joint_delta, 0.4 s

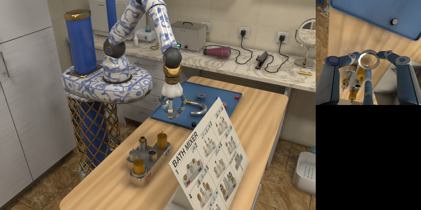R joints -4 31 -32 108 23 48 -31, 472 -156 136, 0 1 -100, 99 -15 0, 49, tips 0 -31 146, 29 17 146, -29 16 146. Torso joints 591. Base. Camera 959 -1096 810, -44 74 -52, 86 50 -2

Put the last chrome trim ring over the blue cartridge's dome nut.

R611564492379518564408485t500512496i483491495m516491494 B500500500
